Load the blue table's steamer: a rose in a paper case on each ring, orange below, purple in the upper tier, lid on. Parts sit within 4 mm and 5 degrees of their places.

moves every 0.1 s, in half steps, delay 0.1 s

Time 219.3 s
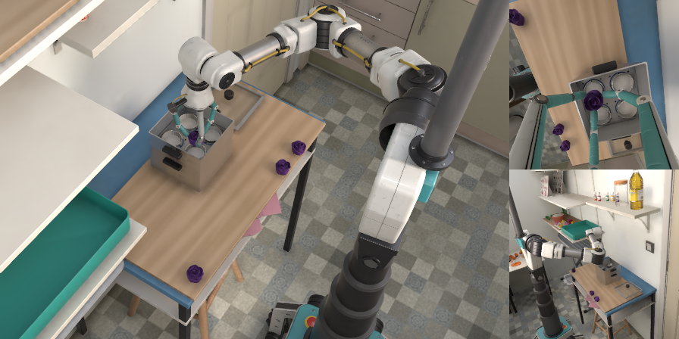C552 R489861553499600500476500597037t500475699i522512699m478513699e571796596

R501552497
R501538497
R501526497
hold
hold
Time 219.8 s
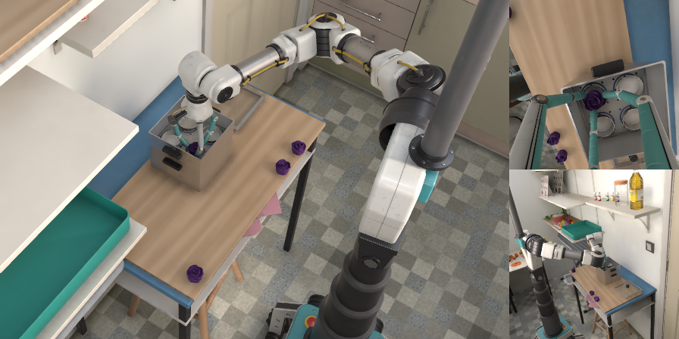C552 R489872553500600500476500597037t500475699i522512699m478512699e572801595

hold
hold
Rt500502499i497498499m503499499
R501498497t500501500i499499500m501500500
Rt500499500i501500500m499500500
Rt500498500i501501500m499500500
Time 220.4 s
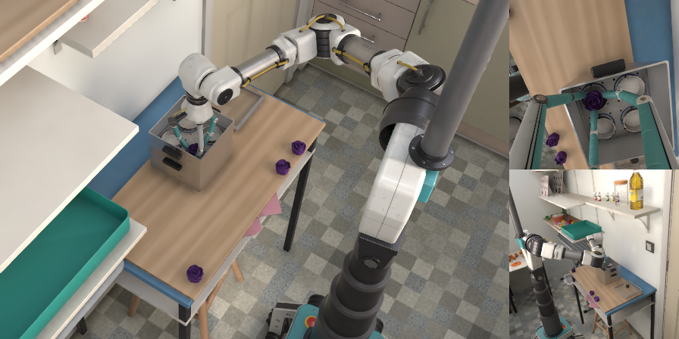C552 R489873554499600500476500597038t500475699i522512700m477513699e572802594

Rt500498500i502501500m498501500
Rt500498500i502501500m498501500
R501494497
R501484497i502501500
R503468497500498500500t500499500i501501500m500501500e498482507
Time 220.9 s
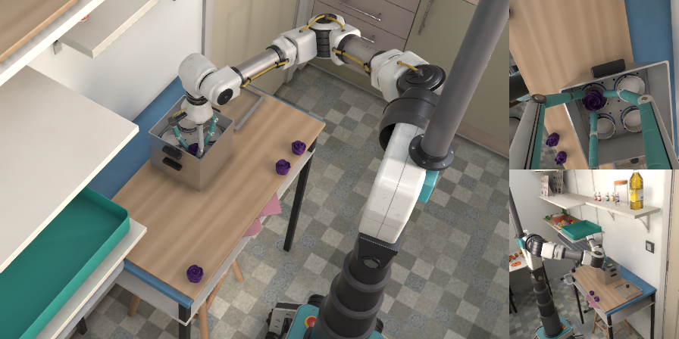C552 R489873553499600500476500597044t500472699i524514700m475514699e572802594

R507444497502492499500e501470513
R516422498502486499500
R532412501500480500500
R553414505500474500500
R578432507500470500500
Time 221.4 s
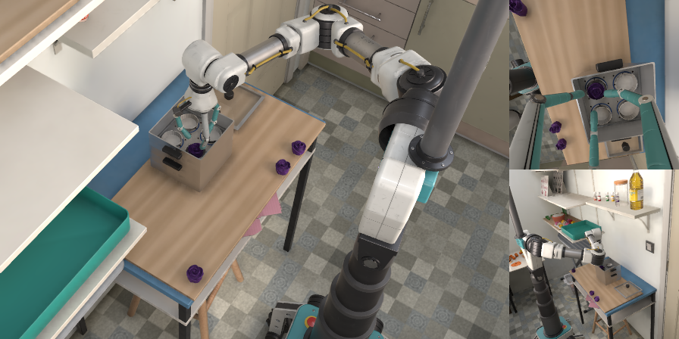C552 R493860554499600500468499595045t500471699i525514700m475514699e572796597

R600454509499468498500
R615480510499466498500
R625504513499464498500
R626530512501462497500
R624550511501462497500
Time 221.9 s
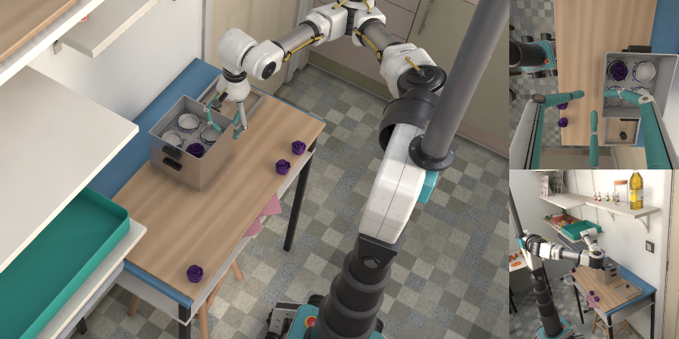C552 R517855557499600500444499583045t500471699i525514700m475514699e594791606

R617568509499462498500e619494519
R610582508499460498500e612492513
R601592507500460500500
R594600505500460500500
R588602505500462500500
